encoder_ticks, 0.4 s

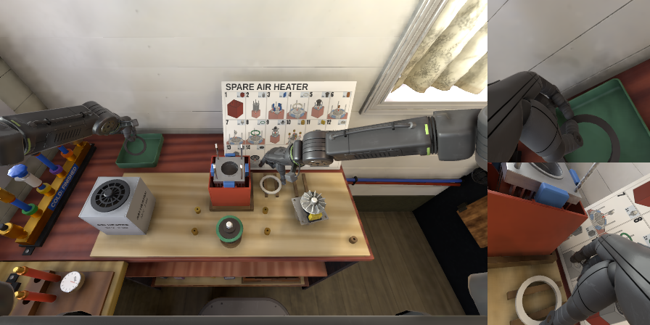R joints 94 39 -126 105 54 -24 47, 500 -87 889, -4 3 -100, 71 71 0, 58, tips 13 -9 104, 13 86 105, 5 37 63, -9 34 56, -18 32 51. L joints 86 46 -120 61 75 -28 51, 659 394 883, 2 -6 -100, -96 -27 0, 0, tips 15 -30 91, 17 -44 92, 5 -37 54, -8 -36 48, -18 -34 44. Torso joints 769. Base. Head 0 53. Camera 129 1 1431, 60 0 -80, 0 -100 0
3114,2489,616,3246,2667,1775,2578,58,13,-9,104,13,86,105,5,37,63,-9,34,56,-18,32,51,3027,2573,682,2743,2896,1727,2630,0,15,-30,91,17,-44,92,5,-37,54,-8,-36,48,-18,-34,44,769,0,0,2048,2048,2647

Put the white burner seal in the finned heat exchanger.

3037,2484,637,3203,2603,1790,2593,57,13,-9,104,13,88,104,5,37,62,-9,34,56,-18,32,51,2945,2520,693,2647,2888,1770,2652,0,16,-35,88,17,-40,90,5,-38,53,-9,-36,47,-18,-35,43,769,0,0,2048,2048,2647
